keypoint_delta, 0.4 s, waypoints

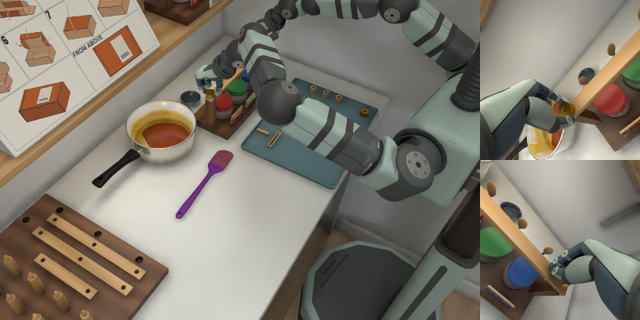R 72 824 1176, 0 100 1, -86 -1 52, 0, tips 13 37 103, 20 41 105, 5 40 104, -8 36 47. L -57 823 964, -1 100 -1, 86 0 -51, 13, tips 12 -21 104, 13 -55 105, 5 -38 53, -8 -36 47. Base. Camera 971, 3 76 65, 100 -3 0

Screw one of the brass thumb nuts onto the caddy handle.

R500507500503499499503499499t501511495i499494498m500495497r500499500 L500500501504500496494500502t500505500i500495500m500501503r500501503 B500500500
